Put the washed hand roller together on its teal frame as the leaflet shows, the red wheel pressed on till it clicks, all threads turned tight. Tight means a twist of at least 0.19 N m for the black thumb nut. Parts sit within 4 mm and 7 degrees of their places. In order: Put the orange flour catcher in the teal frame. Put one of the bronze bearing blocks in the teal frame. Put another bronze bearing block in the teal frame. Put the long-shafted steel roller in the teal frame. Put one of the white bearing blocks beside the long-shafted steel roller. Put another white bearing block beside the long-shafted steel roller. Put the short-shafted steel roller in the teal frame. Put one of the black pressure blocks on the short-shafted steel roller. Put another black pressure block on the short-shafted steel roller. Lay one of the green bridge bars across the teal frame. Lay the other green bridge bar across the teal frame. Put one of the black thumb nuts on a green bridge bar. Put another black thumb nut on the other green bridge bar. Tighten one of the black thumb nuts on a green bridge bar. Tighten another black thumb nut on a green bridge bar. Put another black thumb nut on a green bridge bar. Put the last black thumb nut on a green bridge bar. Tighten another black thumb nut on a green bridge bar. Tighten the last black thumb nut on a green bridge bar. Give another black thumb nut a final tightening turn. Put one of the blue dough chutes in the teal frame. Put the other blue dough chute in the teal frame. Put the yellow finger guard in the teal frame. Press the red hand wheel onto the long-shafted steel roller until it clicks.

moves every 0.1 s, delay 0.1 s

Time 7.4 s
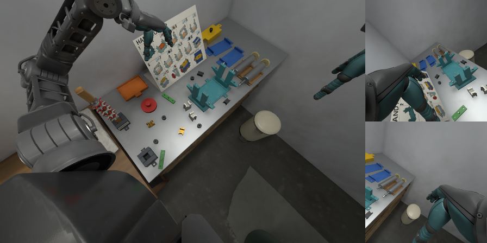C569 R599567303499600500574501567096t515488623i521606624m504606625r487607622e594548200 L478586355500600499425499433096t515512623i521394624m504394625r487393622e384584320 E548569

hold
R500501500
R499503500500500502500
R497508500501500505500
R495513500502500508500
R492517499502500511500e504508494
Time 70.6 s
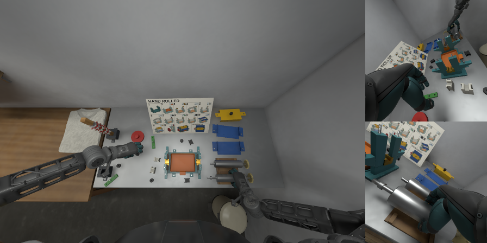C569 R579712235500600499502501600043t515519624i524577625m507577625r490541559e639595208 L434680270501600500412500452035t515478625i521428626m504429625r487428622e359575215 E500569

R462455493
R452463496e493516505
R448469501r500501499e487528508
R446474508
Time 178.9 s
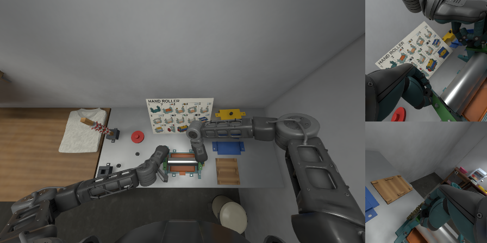C569 R528687267501600499510499400017t515530624i524561625m506562625r490541562e597594273 L475687268499600500451500413016t514471625i525440626m506441625r490457556e377614222 E500569

R500500499500548500500t503520493i498492497m500491496r500500497 L501501499499549499500
R500500499499542500500t503522493i498490497m499490496e532499479 L501501499499543499500
R500500499500538501500t504525491i498489496m499488495r500501497 L500500499500539500500
R500500499500537501500 L500500499500537500500t506473490e506474540
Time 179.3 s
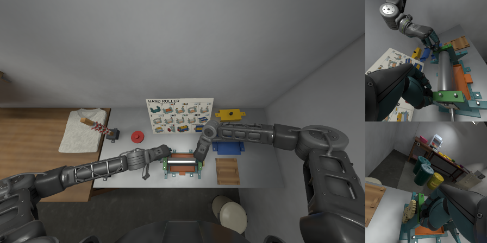C569 R528687267501600498451499413017t514530624i523561625m506562625r490541558e608595266 L475687268500600500410500457016t514471625i525440626m506441625r490457556e373604232 E500569

R500500498500535500500t503517495i499492497m500492497 L500501499500536500500
R499500499500534500500t503521493i499491497m500490496r500501499 L500501499499536500500
R500500498500536500500t503520493e520494482 L499501499499537500500
R500500498500538500500t503521493i498491497r500501499e520497478 L499501499499539500500
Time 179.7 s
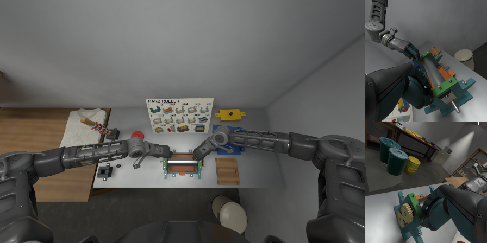C569 R527687267500600498414499448017t515530624i524561625m506562625r490542556e619594257 L475687268501600500400501507016t517471624i525439626m506441625r490457556e376595248 E500569

R499500498500539500500t504523492i498490496m500489495e520509468 L500500498500540500500t502474491i496519493m500508497
R499500498500539501500t504524491i498489496m500488495e518521458 L500500498500540500500
R499500498500538500500e514525456 L499501498500539500500t500482494i496515494m500504498
R499500498500538500500 L499501499500538501500
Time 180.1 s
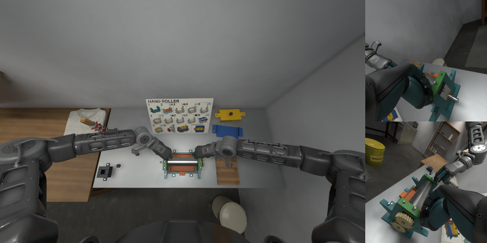C569 R527687267500600498400500501017t514530624i524560625m506563625r490543555e627597245 L475687268501600499420501559015t518471624i526440626m506441625r490457556e384595258 E500569

R499500499500539500500 L499501499500539501500t500480494i496515494m500505498
R499500499500540500500 L499500499500541501500t500482494m500505498
R498500499501543499500 L499500499500544501500t501480494
R498500499501550499500 L499501500500549501500t501481494
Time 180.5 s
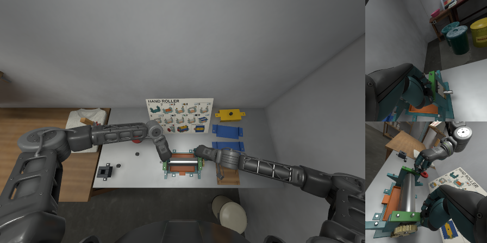C569 R527687267499600498420500560016t514530624i524560625m507563625r490543555e628610226 L475687267500600499472501596016t516471624i525439626m505440625r490457556e399597269 E500569

R499500500501555500500e475541469 L498501500500554500500e541496523
R499500500500557500500t506524491m499487494 L498501500500556500500t501479493i496516494m501506498
R499500501500557499500 L498500500500556501500
R499500500500557499500e447545478 L498500500500556501500t502480494i496515494m501505498e536491515
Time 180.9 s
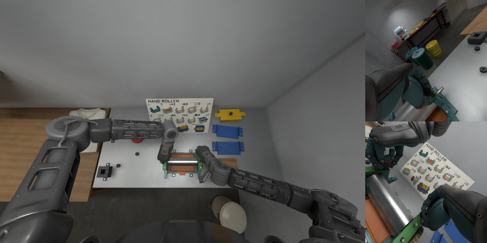C569 R527687267499600499484501599016t515530624i524561625m506563625r490543555e615627213 L474687267500600499547501588016t516471624i525439626m506440625r490457556e416595277 E500569

R499500500500549499500 L499500501500548500500t502479493i497516494m500506498
R499500500500528499500 L499500501500527500500t502478493
Lt502477492
Lt503474491i496517493m500508497
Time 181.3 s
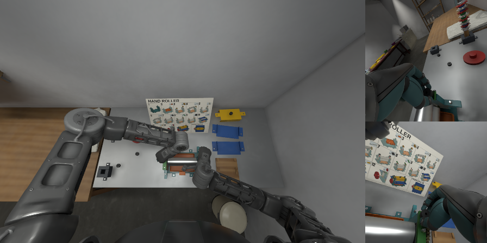C569 R527687268499600500537500593016t515530624i524561625m506563625r490543555e603636209 L474687267499600499586501551016t515471624i525440626m506440625r490457556e423593280 E500569

Rt504518494i498491497m499490496
Rt503516495i498492497m500491496
Rt503514496i498493498m500492497 Lt503477492i496515494m500507497
R499499500500504500500t501506499i499497499m500497499 L500500501500503500500t501490498i498506498m500503499
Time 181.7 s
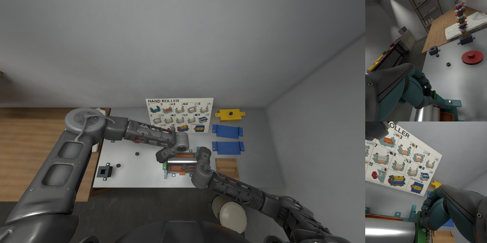C569 R527687267500600500538500593017t516530624i524561625m506563625r490543555e602636209 L474687267499600499587502550016t515471624i525440626m506440625r490457556e423593280 E500569

R499499500500507500500t500499500i501500500m500501500 L500500501500506500500t500501500i500499500m500499500
R498498500500488500500t500498500i501502500m500503500 L500499501501487500500t500503500i501498500m500497500
R499497500500461500500t500497500i500503500m500503500e540473515 L500497501501460499500t500504500i501496500m500495500e477505493
R501496500500445500500i500503500 L501496500500444499500t501504500i500493500m500493500r500501504
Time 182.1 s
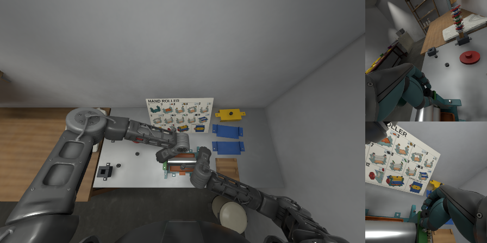C569 R526686267499600500528500596021t515528624i525563625m506566625r490543555e608633211 L474687268499600499581501558021t514474625i525438626m506438626r490457556e420593279 E500569

R501495500500441500500 L501495500500439499500i499495500r500501505
R500496498500440500500e545450528 L500497499499439500500t500499500r500501505e456505481
R500498498500440501500i500502500r500499504 L499498500499440500500r500501505
R502499500500446501500m500501500r500499505 L500499501500446500500m500500499r500501505
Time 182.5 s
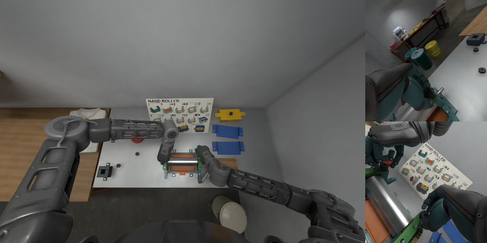C569 R526685267500600500456501590025t515526624i524565625m506567625r490543555e623618219 L474685267500600499520501598030t515477625i524432626m506432626r490458561e408595274 E500569

R501500500499453501500i499502500r500499506 L500500500500453499500r500501504e463500476
R500500500499458501500r500499506 L500500500500458499500t500499500
R501499503500460501500r500499505 L500500501500460499500
R501500502500462500500r500499504 L500500499500462499500
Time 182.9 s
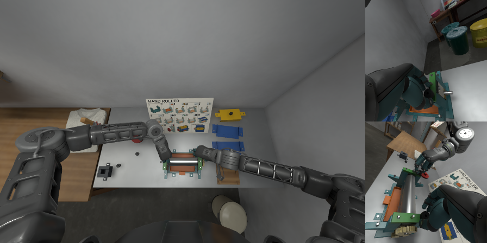C569 R527685266500600499408500540027t515526624i524568625m506568625r490541562e629604232 L474685268500600499451501587028t515475625i524432626m506432625r490459566e392596264 E500569

R501500501500462500500 L500500499500463499500e475496478
R500500500499461500500 L500500500500461500500
R501500501499459500500 L500500500500459500500
R500500500499457500500 L500500499500458500500e479502471
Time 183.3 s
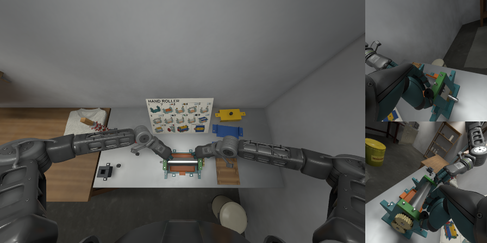C569 R527685267500600499401500486027t515526624i523568625m506568625r490540566e626597246 L474685268500600499412501548027t515474625i524432626m506432625r490459566e381594255 E500569

R500500500500459500500 L500499499500460499500e481513463
R500500500500461500500 L501500499500462499500e485522457
R500500500500462500500 L500501499500462500500
R500500501500461500500e472501525 L499500500500461501500
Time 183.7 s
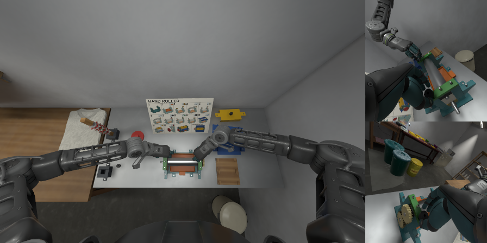C569 R528685267500600499425499433027t515526624i523568625m506568625r490540566e617598256 L475685267501600499400501492027t515474625i524432626m506432625r490459566e374599240 E500569

R500500501500460500500 L499500501500460500500
R500500500500459499500 L500500501501458500500
R500500500500453499500e464499525 L501501500501452500500
R500500501500446500500 L501500501501445500500
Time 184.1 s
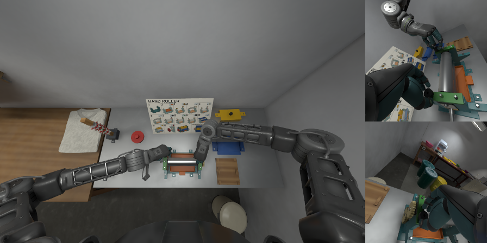C569 R528685267500600499474499403027t515526624i523568625m506568625r490540566e605599266 L474685267500600499420500440027t515474625i524432626m506432625r490459566e373608226 E500569

R500500501500442500500e457494525 L500500502501441500500
R500500500500441500500 L500500501500440501500
R500501501501440500500e458486520 L500502500500439501500e556549476
R500504501501442500500 L501503500500441501500
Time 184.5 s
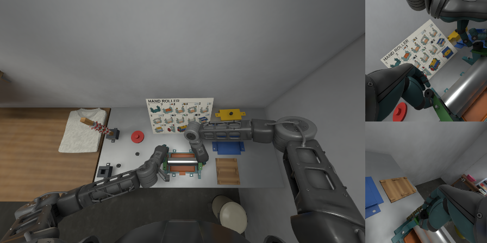C569 R528684267501600499561499421027t515526624i523568625m506568625r490540566e584595278 L474685268501600499499499400027t515474625i524432626m506432625r490459566e391631210 E500569

R500503501500460499500 L501503499500459501500
R500501499500483499500 L501502498500482501500
hold
hold
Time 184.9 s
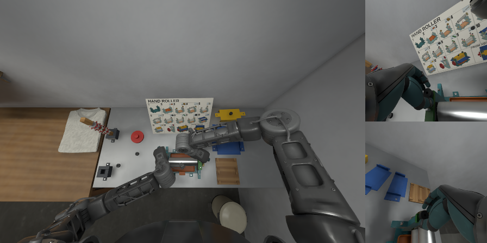C569 R528686268501600500590499457027t515526624i523568625m506568625r490540566e578593280 L474686267500600500546500411027t515474625i524432626m506432625r490459566e403638206 E500569

R500501500
hold
Rt500505500i500496500m500495500 Lt500494500i500507500m500504501
R499501500 L500502501
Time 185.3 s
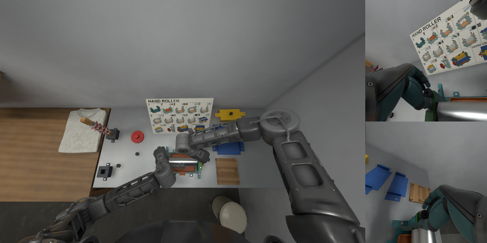C569 R528686268501600500590499457027t515526624i523568625m506568625r490540566e578593280 L475686267500600500545500411027t515474625i524432626m506432625r490459566e403638206 E500569

R499503500i500496500m500495500 L501503501t500494499i499507499m500505500
Rt500499500i500495500m500499500 L500503501t500500499i499502499m500506499
Lm500506499
R500501500t500508498i500498499m500496498 Lt501496499i500502499m500500499
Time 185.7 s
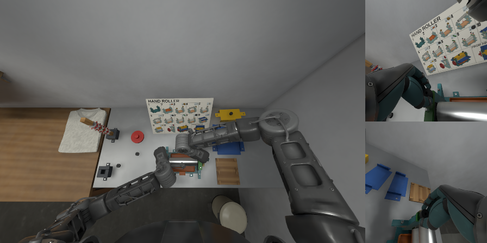C569 R528686268501600500590499457020t515528625i524563625m506564626r490540566e578593280 L475687268500600500545500411020t514472625i524438626m506437625r490459566e403638206 E500569

R500501500500505500500t501518495i499494497m500491496r500500497 L500501499500505500500t502485496i499506498m500503498r500500498
R500500500500517500500t502523492i498491496m499489495e508501498 L500501499500517500500t503477493i499510497m500506497r500500497
R500500500500532500500t501518495i499493498m499491497r500500497 L500501500500532500500t502478493i498511497m500508497
R500500499500547500500r500500497 L500500501500547500500t502478493i498512496m500509496r500500497e451465520
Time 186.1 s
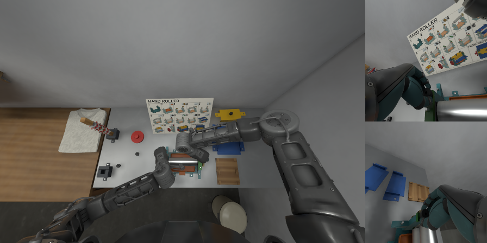C569 R528687268501600500585499448017t515530624i524562625m506563625r490540564e579594280 L475687267500600500536500407017t515470624i524438625m506438625r490459564e400636207 E500569

R501500499500557501500r500500497 L500500500500557500500t502475492i498512496m500510496r500500497
R501500499500561501500t502519493i498492497m500490496r500500497e542507481 L500501500500561500500t503474491i498512496
R501500499499559500500t502521493i498491497r500500497 L500501500500560500500t502474491r500500497
R500500499499553500500t503523492i498490497m500488495 L500500500499554499500i497512496m499510496
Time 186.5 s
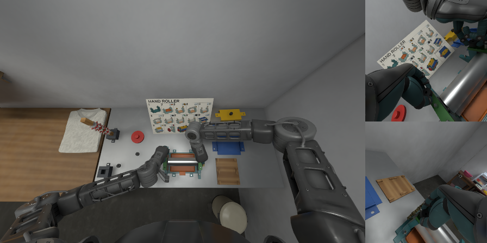C569 R528687268501600500526499403017t515530624i524561625m506563625r490540560e593597274 L475687267499600500463500407016t515470624i525439625m506439624r490459561e381621216 E500569

R500500498500547500500t503524491r500501498e537501477 L500501500499548499500
R500500498500543500500r500501498 L500501500500544499500t502475491r500499498
R500500498500540501500 L500501500500540500500
R500500498500537501500e528496478 L500501500500538500500
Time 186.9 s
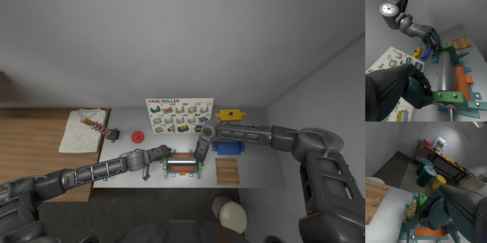C569 R528687267501600498450499414016t515530624i524561625m506563625r490541557e611598262 L475687267500600500408500461016t515470624i524439625m505439625r490459558e373604233 E500569

R500500498500536500500r500501499 L500501500500538500500i498513495r500499499
R499500499500536500500 L500501501500538500500e512482538
R499500498500537500500 L500501500499537500500
R499500498501537500500 L500501501499537500500
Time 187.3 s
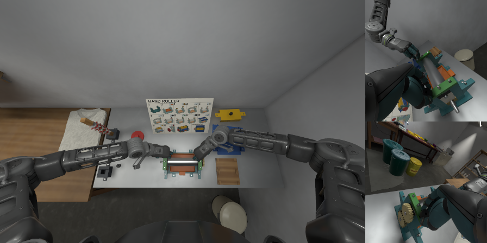C569 R527687267500600498416499446016t515530624i524561625m506562625r490542556e619597255 L474687267500600500400500507015t515470624i525439625m505439625r490458556e376598244 E500569

R499500498501536501500e518504472 L500501500500538500500
R499500498500536501500e516515463 L500501500500538500500
R499500498500537500500e512522458 L500501500500538500500
R499500499500537500500 L500501500499538500500
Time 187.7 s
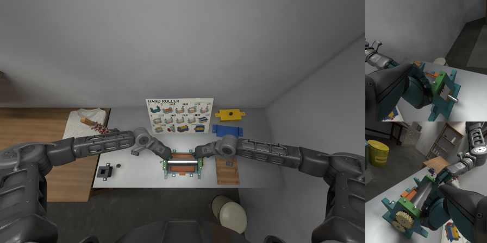C569 R527687267499600498400499496016t515530624i524561625m506563625r490542556e626599244 L474687267501600500417501556015t515469624i525439625m505439625r490458556e383597254 E500569

R499500498501537500500 L500501500500539501500
R498500499501538500500 L500501500500539501500t500476491r500499499e530501524
R498500499500542499500 L500501500500542501500
R498500499500547499500 L500501500500548501500
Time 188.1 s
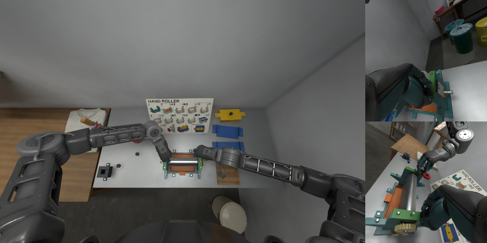C569 R527687267499600499412500548016t514531624i524561625m506563625r490542556e629607228 L474687268501600499458501591015t515469624i525439625m505438625r490457556e394599264 E500569

R498500500501552500500 L500501500500553500500e541498525
R498500500501557500500 L500501499500558500500
R499500501501561499500 L500501499500561501500
R499500501501562499500t505524491m500487494r499501500e441548470 L500501499500562501500e542491518
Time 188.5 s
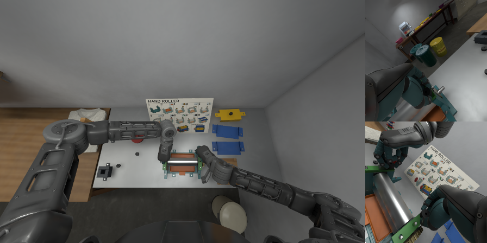C569 R527687267499600499466501594016t514531624i524561625m506563625r490542556e620622213 L474687268501600499530501595015t514469624i525439625m505438625r490457555e409598273 E500569

R499500500501555499500 L500501500500555501500
R499499500500533499500 L499501500500533501500
R499499500500512499500
R499500500500502499500
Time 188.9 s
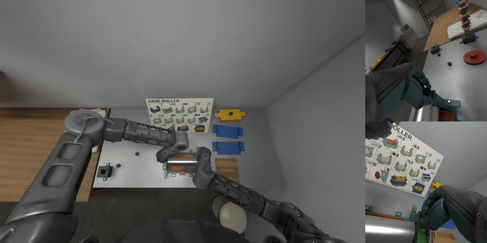C569 R527687267499600500538501593017t515531624i524561625m507563625r489543556e600637203 L474687268499600499586501551015t513470624i525440625m505438625r490457555e422595279 E500569

hold
R499500500500501499500t502516495i499493498m499491497 L500500499500501500500t502484495i498508497m500507497
R499499500500506500500t501504499i500498499m500498499 L500500499500506500500t500496499i499502499m500502499
R499499501500502500500t500498500i500502500m500501500 L500500499500502500500t500502500i500499500m500499500
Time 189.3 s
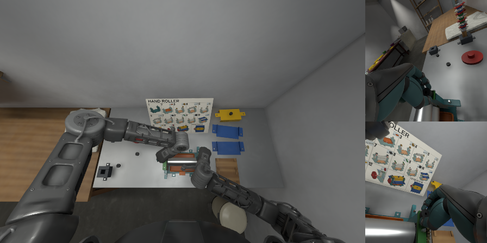C569 R527687267500600500539500592017t515530624i524561625m506563625r489543556e599638203 L474687268499600499586501550016t514470624i525440625m505438625r490457555e422595279 E500569

R499498500500477500500t500497500i500504500m500504500e526486511 L500498499500477500500t499503500i500497500m500496500
R499496500500453500500t501496500i500504500 L500497500500453500500t499504500i500496500m500495500
R501495499500442500500i500503500m500502500 L501496500500442500500m500497500e464506486
R500495499499440500500 L500496500500440500500i500497500r500501501e460504483
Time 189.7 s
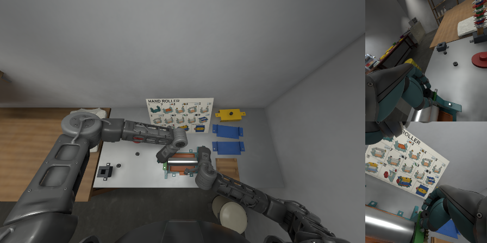C569 R527686268500600500511500599024t515527624i524565625m506567625r489543556e608633207 L474686267500600499569501573023t513474624i525436625m505435625r490457555e418596277 E500569

R500497499499439500500i500501500r500499503 L499497501500440500500t501500500m500499500r500502505e456503479
R500499500500441501500i500501500r501498506 L499499501500443499500t502499500i499498500m501499500r500503506
R501500500500449502500r501497507 L500500500500449499500r500502507
R501499500500455501500r500498506 L500500499500455500500r500501505e466499477
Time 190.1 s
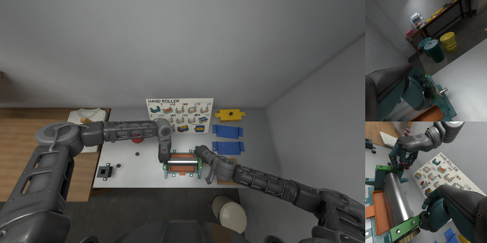C569 R526685267501600499432501574027t516525624i524567625m506567626r490542559e626614220 L474685268500600499490501600026t514475624i524433625m506433625r490459560e401598269 E500569

R501499500500458501500t499500500r500499504 L500500500500459500500r500500504
R501499501499460500500i500501500 L500499501500461499500
R501500501499461500500 L499500499500462499500
R500500500499460500500r500500501 L499500499500461500500e475494477
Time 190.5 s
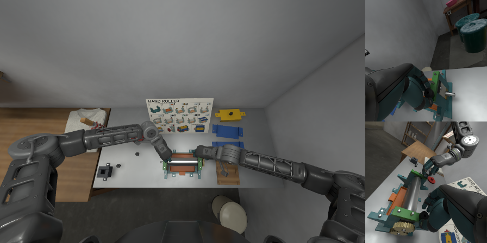C569 R527685267500600499401500515027t515525624i524568625m506567626r490540565e628601238 L475685268500600499429501570026t515474624i524432625m506433625r490460565e385597256 E500569

R501500501500458500500 L500500500500458500500
R500500501500455501500 L501500500500456499500e477499471
R500500500499456501500 L500500498500457499500e479510462
R500500499499459500500 L500500499500460499500e484519457
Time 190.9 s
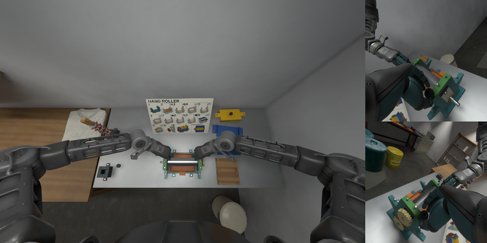C569 R527685267500600499407500462027t515525624i524568625m506567626r490540566e623600247 L474685268500600499403500525026t515474624i524432625m506433625r490460566e378596249 E500569

R500500500500461499500 L500500500500462500500
R500500500500462500500 L500500500500462500500
R500500501500462500500 L500500500500461500500
R500500501500461500500 L500501500500460500500
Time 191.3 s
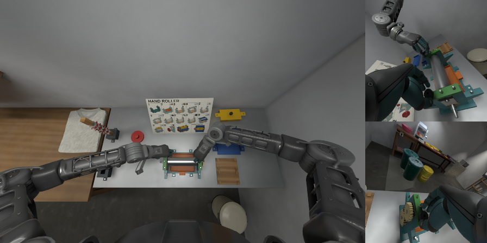C569 R527685267500600498443499418027t515525624i524568625m506567626r490540566e613602257 L474685267501600499405500470026t515474624i524432625m506433625r490460566e373603233 E500569

R500500501500457500500 L500501500501456501500
R500500501500449500500e462497527 L501500501501449501500
R500500500501443499500 L501500501501442500500
R500500501501441499500 L500500501501440500500
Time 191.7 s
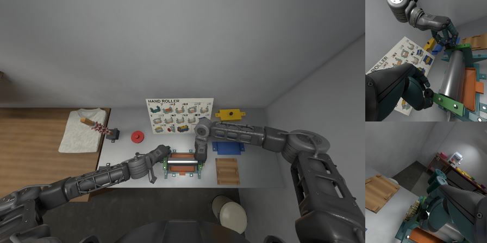C569 R528685267500600498504498400027t515525624i524568625m506567626r490540566e600603267 L475686267500600499441499419026t515474624i524432625m506433625r490460566e376615219 E500569

R500501500500441500500e462492520 L500501500500439500500
R500503500500440500500 L500503500500439501500
R500503501500451500500 L501504500500450501500
R500502500500474499500 L501503498500473501500
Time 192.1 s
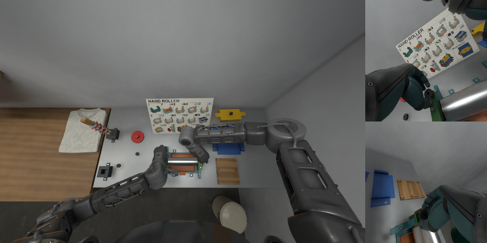C569 R528685268501600499578499438027t515525624i524568625m506567626r490540566e584600276 L474686268501600500523500403027t515475624i524432625m506433625r490460566e396634205 E500569

L500501499
hold
hold
R500502499t500505500i499496500m500494500 L501502500t500495500i500504500m500504500
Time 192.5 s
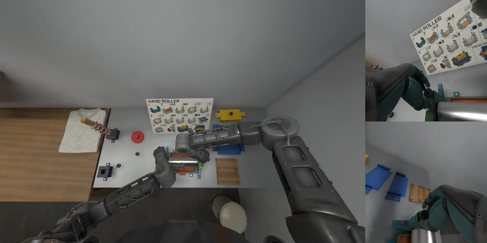C569 R528686268502600499590498457027t515525624i524568625m506567626r490540566e581599277 L474686267500600500546500411027t515474624i524432625m506433625r490460566e405639202 E500569

R500503500 L501503500
R500503500i500496500m500494499 Li500504500m500504500
R500502500t500499500i500496500m500499499 L500502501t500501500i500504500m500504500
Ri500496500 L500501501t500499500i500499500m500499500
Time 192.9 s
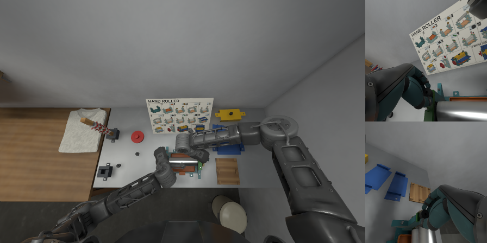C569 R528687268502600499590498457021t515528624i523564625m506563626r490540566e581599277 L475687267500600500546500411020t515471624i524436625m506436625r490460566e405639202 E500569

R500501500500502501500i500496500 L500501500500502500500t501489497i499503499m500503499r500500499
R500500500500513501500t501506499i500499499m500497499 L500500500500513500500t503478493i499507498m500506497r500500497
R499500500500527500500t502515496i499495498m500493498r500501498 L500500500500528500500t503474490i498511496m499511495e468483512
R499500500500543500500t502516496r500500497 L500500501500544500500t503476491i498511496r500500497
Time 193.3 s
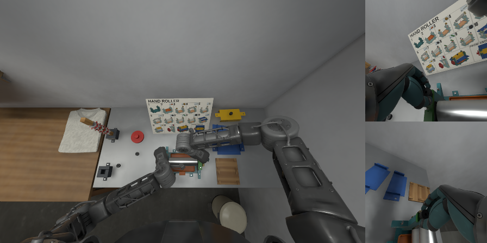C569 R528687268501600499587499451020t515527624i524561625m506563625r490540566e582600276 L475688267500600500539500408018t515470624i524437625m506437625r490460564e403638203 E500569

R500500500500555500500t502516495i498493498m499492497r500500497e530508485 L500500502500555500500i498512497r500500497
R501500499500560500500t501517495i498492497r500500497 L500500501500560500500
R500500499500560500500t502519494i498491497m499491496r500500497 L500500501500561500500t502476491r500500497
R500500499500555500500t502521494i498490497m500490496r500500497e539503476 L500500500500556499500t501476491i498511496m500509497e469456537
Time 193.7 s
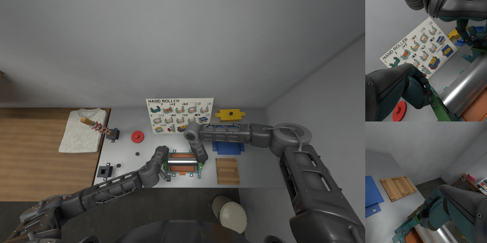C569 R528687267501600499532499405017t515529624i524562625m506562625r490540562e593603270 L475688267499600500469500405016t516469624i523438625m505438624r490460561e383623212 E500569

R500500499500549500500t502522493r500501497 L500500500499550499500r500499497
R500500499500544500500t502524491i498489496m500490495r500501497 L500500500499545499500
R501500499500540501500r500501497 L500500500500541499500
R500500499500538501500r500501498e528496477 L500500501500538499500i499511496m501510496r500499499
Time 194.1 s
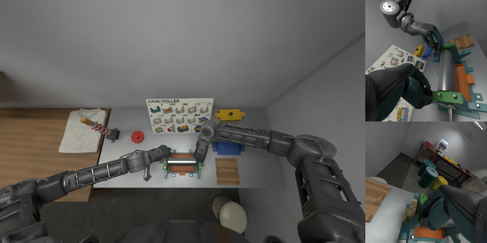C569 R527687267501600499454499411017t514530624i523561625m506562625r490541558e611605258 L474688267500600500410500457016t515469624i523437625m505438625r490459557e373605231 E500569

R500500499500537500500 L500500501500537500500
R500500499500537500500 L501500501499538500500
R499500499500537501500t504523492m500489495r500501499 L500500500499539500500t500477492r499499499
R499500499500538501500 L500500500500539500500
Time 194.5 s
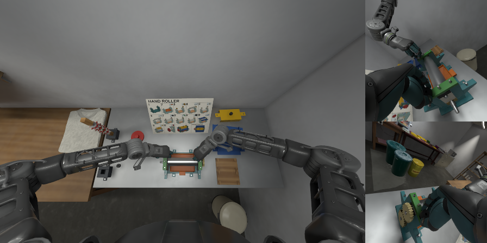C569 R527687267500600498418500443016t513530624i523561625m506562624r490542557e619603251 L474688268500600500400500502016t516469624i524438625m506438625r490458556e375600242 E500569

R499500499500539500500e518501471 L500500500500540500500e520500527
R499500499500540500500e515511462 L500500500499541500500
R499500499500540500500e511518456 L500500500499541501500
R500500499500540500500 L500500499500541501500
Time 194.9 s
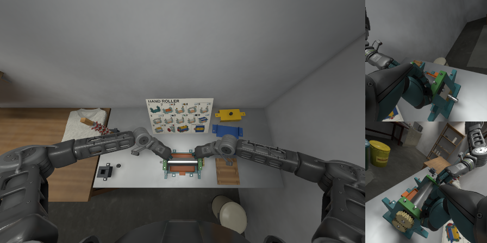C569 R527687267500600498400500495017t514530624i523561625m507562624r490543556e626604238 L474688268501600499417501556016t515469624i524438625m507438625r489457556e383600253 E500569

R499500499500541500500 L500500499500541500500
R499500499500541500500 L500500500500541500500
R499500499501545499500 L500500499500544500500e535500526
R499500499501550499500 L500500499500549501500
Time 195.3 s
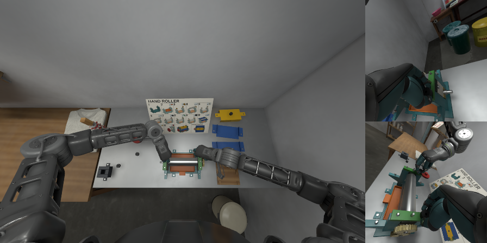C569 R527687267499600498414500551017t513530624i523561625m507562625r490543556e628611222 L474688268501600499463501593016t514469624i524438625m507437625r489457556e394601263 E500569

R499500500500555500500 L500500499500554501500
R499500500500559500500t506523492m499488495 L500500499500558500500e542495523
R499500500500561499500 L500500499500560500500e542486524
R499500500500562499500 L499500500501561500500
